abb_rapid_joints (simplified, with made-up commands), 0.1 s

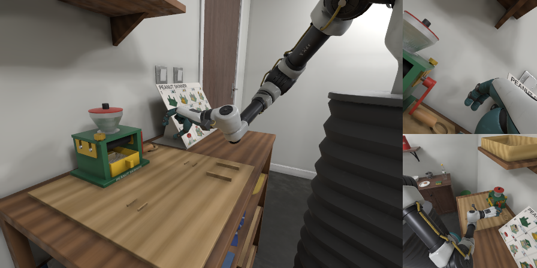R joints -38 46 99 -53 -68 121, 289 -576 114, 35 -62 -70, 34 -61 71, 45, tips 15 17 124, 24 77 125, 7 77 125, -10 40 66, -21 38 59. Torso joints 449. Base. Camera 572 45 303, -53 -79 -29, -83 55 2
MoveAbsJ [-37.6,45.9,99.3,-53.4,-67.5,120.5], v10, fine, tool0;
g_MoveTo 44.5;
Set_thumb [14.9,17.2,124.5];
Set_index [23.5,76.7,125.1];
Set_middle [6.6,76.7,125.4];
Set_ring [-9.6,40.5,66.0];
Set_little [-21.5,38.5,59.1];
Set_torso [448.5];
Set_base [0.0,0.0,0.0];

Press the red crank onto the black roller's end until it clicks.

Stop;
